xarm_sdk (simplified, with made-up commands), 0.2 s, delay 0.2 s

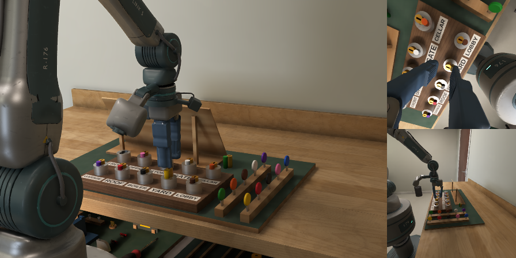R 391 130 96, 0 0 -100, -88 -47 0, 30. Camera -228 -723 498, 61 74 -30, 76 -65 -5
arm.set_servo_cartesian([390.6, 129.6, 96.0, 179.8, -0.1, -62.1])
arm.set_gripper_position(280)

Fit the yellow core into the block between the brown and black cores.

arm.set_servo_cartesian([399.9, 131.6, 81.7, 179.9, 0.1, -62.1])
